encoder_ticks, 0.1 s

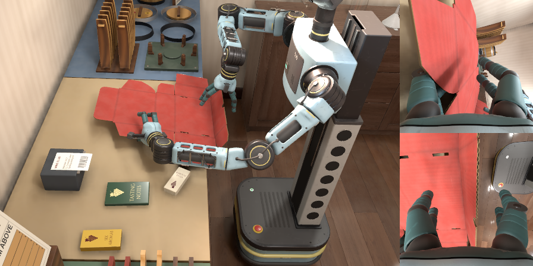R joints 86 28 -92 123 73 -90 -83, 371 -32 871, 19 0 -98, -98 2 -19, 112, tips 19 -66 131, 19 66 131, -19 66 131, -19 -66 131. L joints 45 25 -32 56 114 -59 81, 654 110 880, 38 -90 -22, -18 -31 93, 41, tips 19 29 131, 19 -29 131, -19 -28 131, -19 28 131. Torso joints 628. Base. Camera 518 1216 1803, -5 -75 -66, -100 2 5
3021,2362,1005,3444,2884,1023,1100,112,19,-66,131,19,66,131,-19,66,131,-19,-66,131,2557,2333,1685,2682,3344,1375,2971,41,19,29,131,19,-29,131,-19,-28,131,-19,28,131,628,0,0,2048

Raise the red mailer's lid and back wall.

3051,2364,1053,3423,2956,993,1069,112,19,-66,131,19,66,132,-19,66,131,-19,-66,132,2557,2333,1685,2682,3344,1375,2971,40,19,28,131,19,-28,131,-19,-29,131,-19,29,131,628,0,0,2048
